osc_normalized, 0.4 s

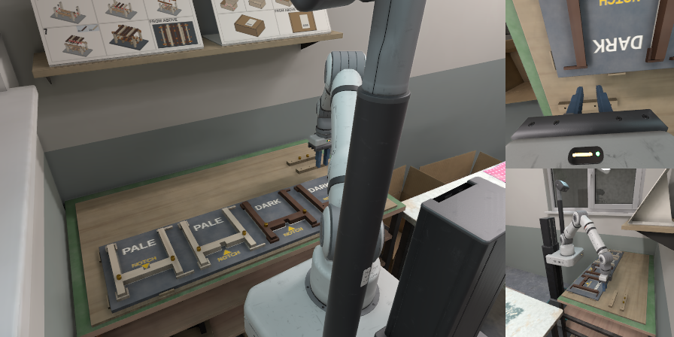R 564 -375 70, 0 0 -100, 6 100 0, 24. Base. Camera -311 446 751, 74 -43 -51, -51 -86 -1

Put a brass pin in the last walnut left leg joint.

[0.563, 0.000, -0.012, 0.000, 0.000, 0.000, 0.57, 0.000, 0.000, 0.000]
